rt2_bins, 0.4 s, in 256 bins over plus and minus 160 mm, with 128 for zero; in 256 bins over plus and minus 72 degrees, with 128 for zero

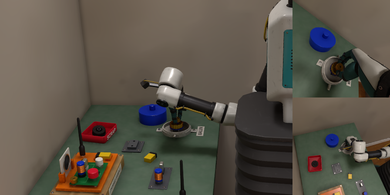R 403 -340 54, 0 0 -100, -4 -100 0, 21, tips 14 29 124, 24 65 125, 6 65 125, -10 42 56, -22 42 51. Base. Camera 65 1303 827, 24 -89 -38, -97 -24 -6

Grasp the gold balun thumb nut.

0 128 127 128 128 128 183 161 128 121 129 128 134 128 128 135 129 128 127 131 128 127 130 128 128 128
